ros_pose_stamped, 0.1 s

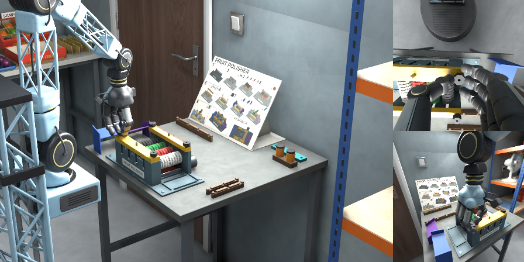R 406 113 142, 0 0 -100, 4 100 0, 21, tips 0 -21 175, 30 13 176, 0 23 178, -30 13 176. Base. Camera -761 -1801 1104, 57 72 -40, 78 -62 0
pose: {position: {x: 0.4057, y: 0.1126, z: 0.1418}, orientation: {x: -0.021, y: -1.000, z: 0.001, w: 0.000}}
gripper: {position: 0.0208}
thumb: {thumb_x: 0.0000, thumb_y: -0.0211, thumb_z: 0.1755}
index: {index_x: 0.0303, index_y: 0.0134, index_z: 0.1760}
middle: {middle_x: 0.0000, middle_y: 0.0230, middle_z: 0.1783}
ring: {ring_x: -0.0303, ring_y: 0.0134, ring_z: 0.1759}
base: {forward: 0.0000, left: 0.0000, turn_left: 0.000}

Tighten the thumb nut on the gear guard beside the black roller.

pose: {position: {x: 0.4058, y: 0.1141, z: 0.1426}, orientation: {x: -0.216, y: -0.976, z: 0.001, w: 0.000}}
gripper: {position: 0.0062}
thumb: {thumb_x: 0.0000, thumb_y: -0.0097, thumb_z: 0.1711}
index: {index_x: 0.0303, index_y: 0.0130, index_z: 0.1758}
middle: {middle_x: 0.0000, middle_y: 0.0139, middle_z: 0.1753}
ring: {ring_x: -0.0303, ring_y: 0.0130, ring_z: 0.1758}
base: {forward: -0.0001, left: 0.0000, turn_left: 0.000}
